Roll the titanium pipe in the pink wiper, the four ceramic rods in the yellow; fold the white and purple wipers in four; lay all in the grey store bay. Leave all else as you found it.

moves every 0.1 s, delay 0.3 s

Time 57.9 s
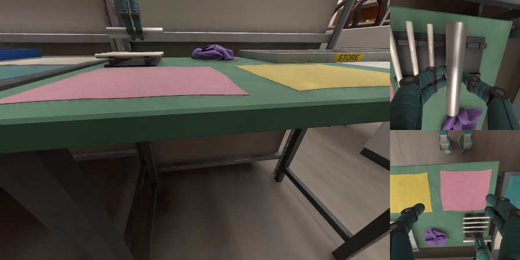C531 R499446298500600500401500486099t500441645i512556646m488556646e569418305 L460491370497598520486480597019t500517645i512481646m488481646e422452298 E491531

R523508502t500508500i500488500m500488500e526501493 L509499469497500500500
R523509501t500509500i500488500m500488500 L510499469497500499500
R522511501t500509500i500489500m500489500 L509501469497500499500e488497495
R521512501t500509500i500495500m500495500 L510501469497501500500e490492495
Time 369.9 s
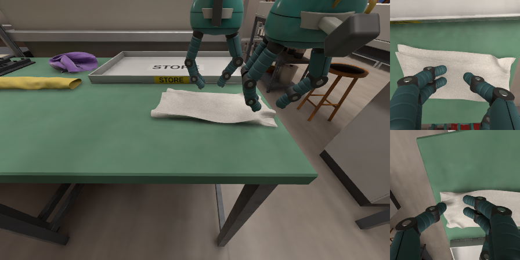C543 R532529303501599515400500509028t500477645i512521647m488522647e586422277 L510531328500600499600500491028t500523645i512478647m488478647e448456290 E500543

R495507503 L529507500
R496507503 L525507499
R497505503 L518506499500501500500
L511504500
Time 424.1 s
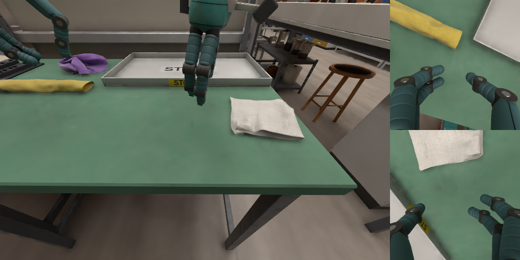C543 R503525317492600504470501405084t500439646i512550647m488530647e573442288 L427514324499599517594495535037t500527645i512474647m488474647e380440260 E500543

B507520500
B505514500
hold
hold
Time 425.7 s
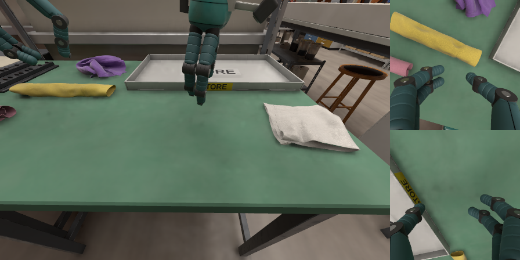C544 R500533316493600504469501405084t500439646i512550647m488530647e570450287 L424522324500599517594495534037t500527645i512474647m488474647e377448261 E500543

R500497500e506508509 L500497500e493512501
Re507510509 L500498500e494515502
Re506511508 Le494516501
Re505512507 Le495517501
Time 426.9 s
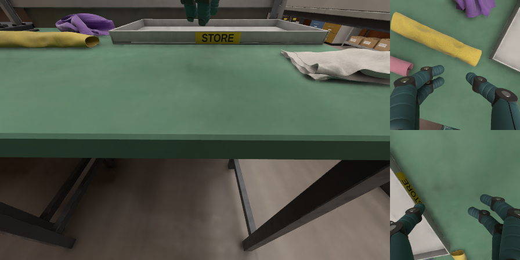C543 R504502320492600504471501404084t500439646i512550647m488530647e581433301 L428491326499598517593495535037t500527645i512474647m488474647e376436265 E500543

R500500500e501511501 Le501515503
Re500509501 Le501511502
R500501500 L500501500
Re500504500 Le500505501
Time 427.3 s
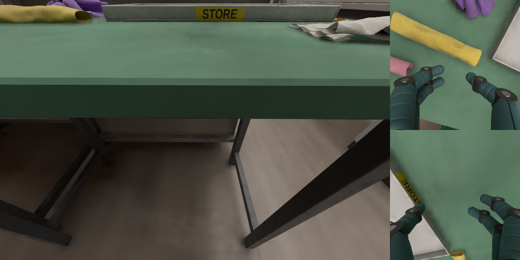C543 R503493321492600504471501404084t500439646i512550647m488530647e581429303 L427481328499598517593495536037t500527645i512474647m488474647e375435268 E500543

R500502500 L500502500
hold
hold
hold
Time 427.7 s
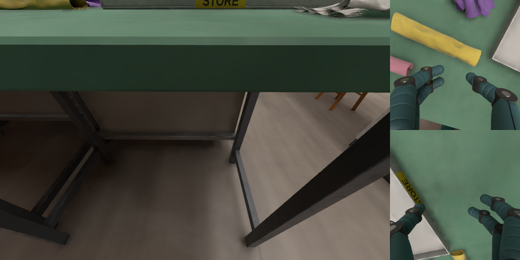C543 R503486322492600504471501404084t500439646i512550647m488530647e581426304 L427475329499598518593495535037t500527645i512474647m488474647e375431270 E500543

L501502503499504501500t500498500i500502500m500502500
L501501506498508502500t500495500i500505500m500505500
L501501510498511503500
L501501513497513504500t500495500i500505500m500505500
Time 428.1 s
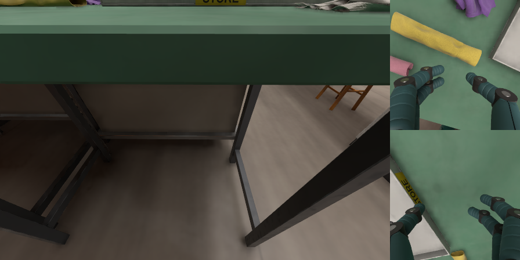C543 R503485322492600504471501404084t500439646i512550647m488530647e581425304 L427474329499598517593495535037t500527645i512474647m488474647e375431270 E500543

L501502514497514504500t500498500i500502500m500502500
L502502515497515504500t500491497i500507498m500507498
L502502517497515504500t500497499i500503499m500503499
L502502518498514504500t500491497i500507498m500507498
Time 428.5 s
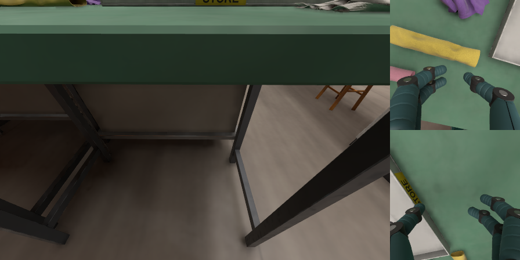C543 R503485322493600504471501404084t500439646i512550647m488530647e581425304 L427474333497599514598500520027t500523645i512478647m488479647e377431275 E500543

L502503518498514505500t500503502i500498501m500498501
L502503519497514505500
L503503520497514504500
L503503520498515504500
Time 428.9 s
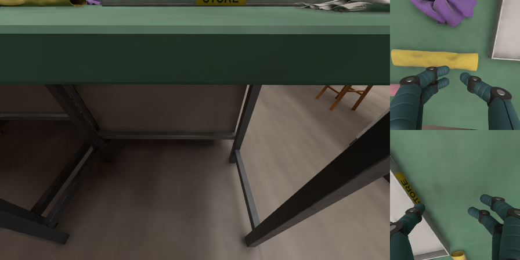C543 R503485322493600504471501404084t500439646i512550647m488530647e581425304 L428475340494599510600506498016t500517644i512483645m488483645e382432282 E500543

L502504520498515504500
L502504521498514504500
L503505522498514504500
L503507522499515503500
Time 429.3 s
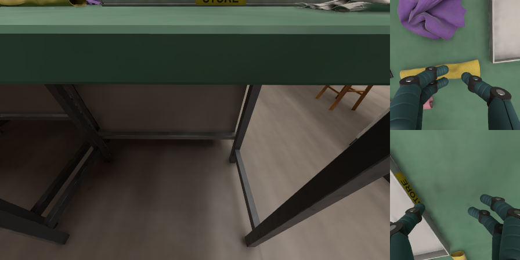C543 R503485322493600504471501404084t500439646i512550647m488530647e581425304 L429476350488599508595513473022t500520646i512481646m488481646e391433291 E500543

L503512524500515501500
L502517526500515500500
L503523527501516500500
L503525527501515500500
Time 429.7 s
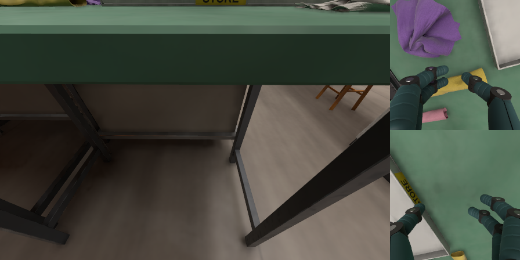C543 R503485322493600504471501404084t500439646i512550647m488530647e581425304 L429478358485599507588517455022t500520646i512481646m488481646e396434296 E500543

L503520522501511499500
L502514515501508500500
L501507507
L500502502500501500500
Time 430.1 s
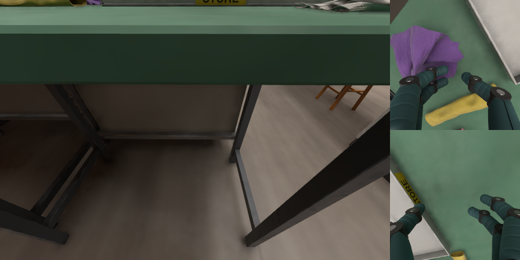C543 R503485322493600504471501404084t500439646i512550647m488530647e581425304 L431487370487599510575517436022t500520646i512481646m488481646e402439301 E500543

hold
hold
hold
hold
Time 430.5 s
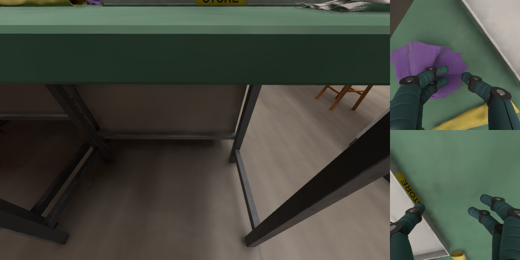C543 R503485322492600504471501404084t500439646i512550647m488530647e581425304 L431490374488599512570517431022t500520646i512481646m488481646e405442303 E500543

L501502501499502499500
L502503502499505498500
L503505503498507498500
L502506504497508497500
L501508503497508497500
L501508501498507498500
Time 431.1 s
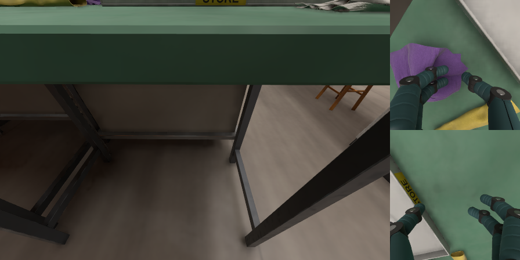C543 R503485322492600504471501404084t500439646i512550647m488530647e581425304 L431491375489599511568515428022t500520646i512481646m488481646e405442303 E500543

L501508500498504499500
L500508500
L500507500500500500500
L500505500
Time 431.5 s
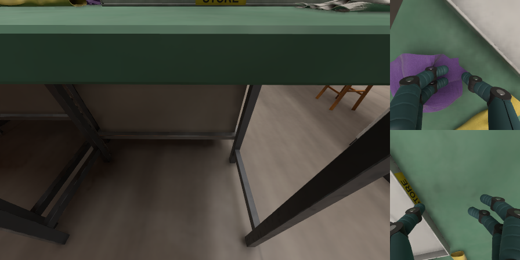C543 R503485322492600503471501404084t500439646i512550647m488530647e581425304 L432494376494600508560510420022t500520646i512481646m488481646e406444304 E500543

hold
hold
hold
hold
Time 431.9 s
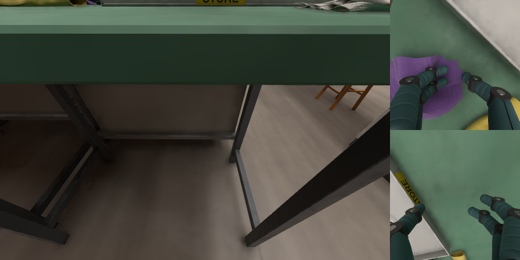C543 R503485322492600504471501404084t500439646i512550647m488530647e581425304 L432497376494600507559509420022t500520646i512481646m488481646e406446304 E500543

Lt500501500
L500502500
hold
L499502501
hold
L500503500
L500503500
Lt500502501
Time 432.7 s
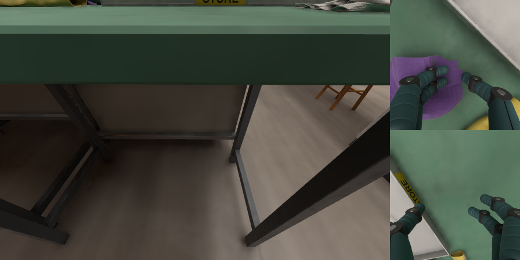C543 R503485322492600504471501404084t500439646i512550647m488530647e581425304 L432497376495600507559509420022t500520645i512481646m488481646e406446304 E500543

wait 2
Lt500497500i500504500m500504500
Lt500496500
Li500505500m500504500
Lt500497501i500505500m500505500
Lt500497501i500505500
Lt500497501i500505500m500505500
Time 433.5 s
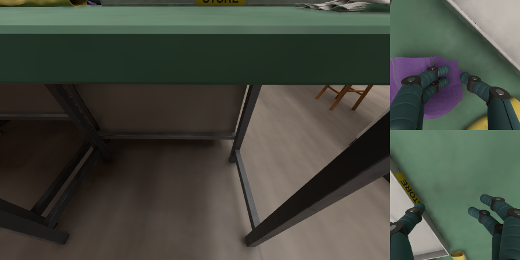C543 R503485322492600504471501404084t500439646i512550647m488530647e581425304 L432497376495600507559509420015t500516645i512484646m488484646e406446304 E500543

Lt500496500i500505500m500505500
L499503500t500496500i500505500m500505500
Lt500496500i500505500m500505500
Lt500497501i500505500m500505500
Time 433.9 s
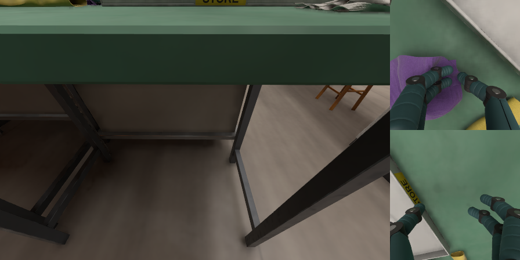C543 R503485322492600504471501404084t500439646i512550647m488530647e581425304 L432497376495600507559509420006t500512645i512489647m488489647e406446304 E500543

L500503501t500497501i500505500m500505500
Lt500496501i500505500m500505500
Lt500495500i500506500m500506500
R499500501 Lt500497499i500504499m500502499
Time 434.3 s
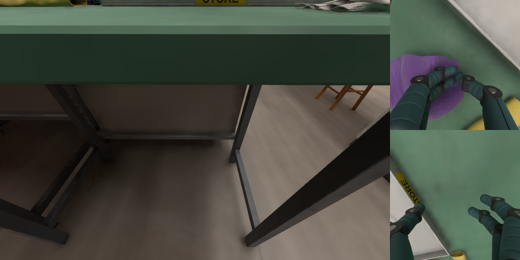C543 R503485322492600504471501404084t500439646i512550647m488530647e581425304 L432497376495600508559509420000t500508645i512494647m488493647e406446304 E500543

L500504500t500492496i500509496m500507497
L500504500t500486493i500513494m500510495
L500503500t500485493i500514494m500511495
hold
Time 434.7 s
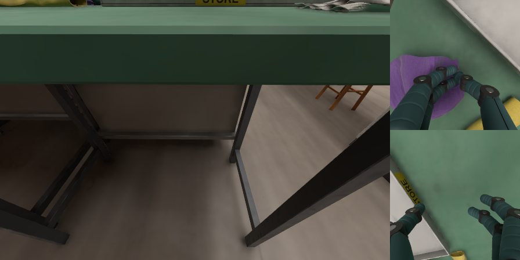C543 R503485322492600504471501404084t500439646i512550647m488530647e580425304 L432497376495600508559509420000t500506646i512495648m488497647e406446304 E500543

hold
hold
hold
hold
L500504500
hold
L500503500
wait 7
L500500500
L500499500
L500496500
L500493499
L500491500
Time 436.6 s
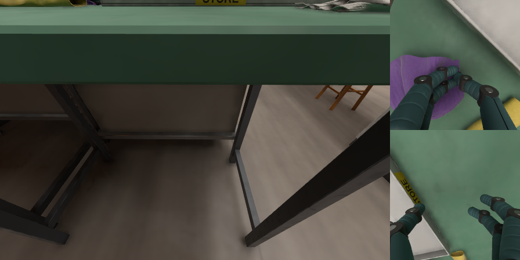C543 R503485322492600504471501404084t500439646i512550647m488530647e580425304 L432497376495600508559509420000t500504645i512497648m488499646e406446304 E500543

L500492500
L500494500
L500496500
hold
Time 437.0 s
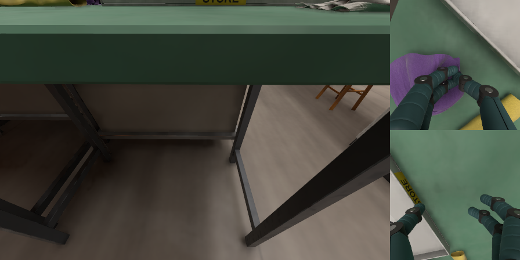C543 R503485322492600504471501404084t500439646i512550647m488530647e580425304 L432495376495600507559509420000t500504645i512497648m488499646e407444304 E500543

L500499500
hold
hold
L499494500502501501500
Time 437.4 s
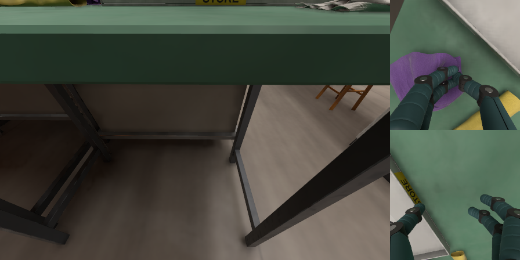C543 R503485322492600504471501404084t500439646i512550647m488530647e580425304 L432493376494600507559509420000t500504645i512497648m488499646e407444304 E500543

L498486500504502502500
L498478499505504503500
L497474499507505504500
L496472499508506504500
L496473498509507503500
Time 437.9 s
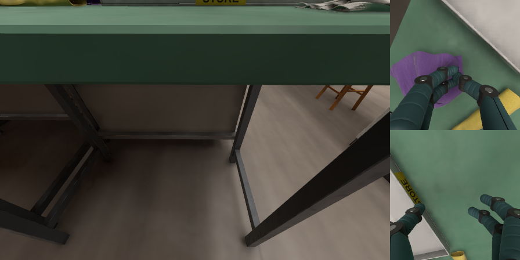C543 R503485322492600503471501404084t500439646i512550647m488530647e580425304 L432490376493599510558512419000t500504645i512497648m488499646e406442303 E500543

L496473498510507502500
L495473497510508501500
L495473497510508501500
L495473497510508501500
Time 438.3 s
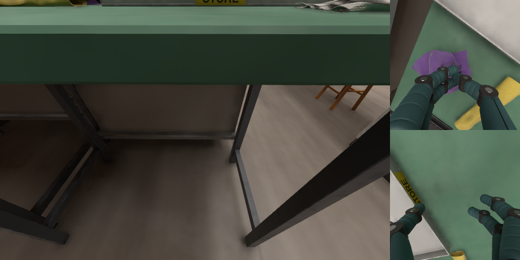C543 R503485322492600503471501404084t500439646i512550647m488530647e580425304 L430478376489597523549525417000t500504645i512498647m488499646e401437300 E500543

L496473496510508501500
L496474496510508501500
L497473496509508501500
L498472496509507502500
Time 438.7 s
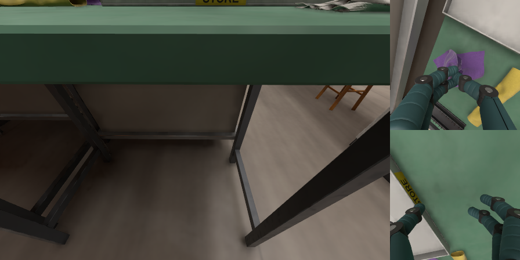C543 R503485322492600503471501404084t500439646i512550647m488530647e580425304 L428464374491591541537541416000t500503645i512498647m488499646e392432292 E500543

L498473496509507503500
L498473495509506503500
L498472494509506502500
L498472494509507502500
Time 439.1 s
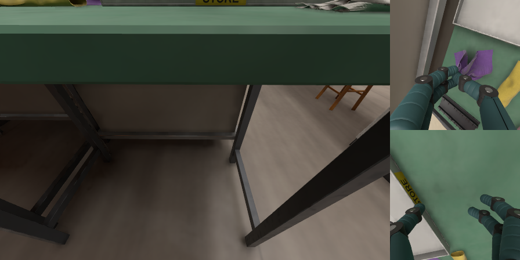C543 R503485322492600503471501404084t500439646i512550647m488530647e580425304 L427454373494585552527552419000t500503645i512498648m488499646e389430288 E500543

L499473494509507502500
L499475494508506502500e493493488
L499480495507505502500
L500486496505503502500
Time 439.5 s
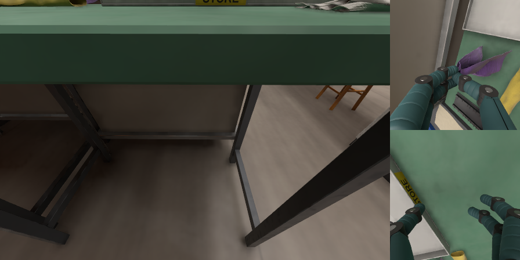C543 R503485322492600503471501404084t500439646i512550647m488530647e580425304 L426441371497577564517564425000t500503645i512497648m488499646e385428283 E500543

L500493498
hold
hold
hold
